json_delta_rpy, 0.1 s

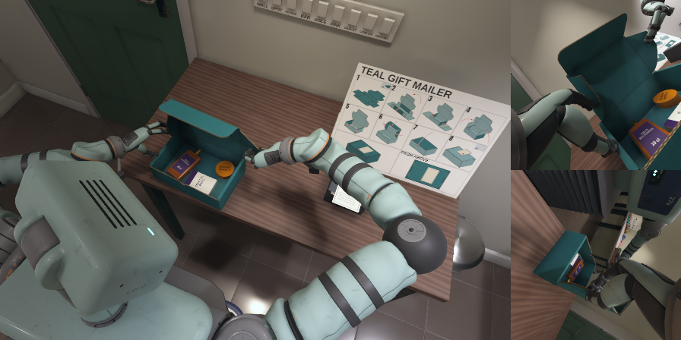R 524 -61 970, 52 60 -60, -79 61 -8, 0, tips 12 34 104, 18 43 105, 5 46 105. L 482 215 909, 47 -36 -81, -78 26 -57, 68, tips 15 -3 104, 17 -80 106, 4 -87 105. Base. Camera 91 -223 1686, 46 17 -87, 38 -93 2

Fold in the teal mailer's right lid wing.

{"right": {"position": {"x": -1.4, "y": 0.5, "z": -0.1}, "rotation": {"roll": 0.3, "pitch": -0.2, "yaw": -3.7}, "index": {"index_x": 0.0, "index_y": -0.5, "index_z": -1.0}}, "left": {"grip": 0.92}}
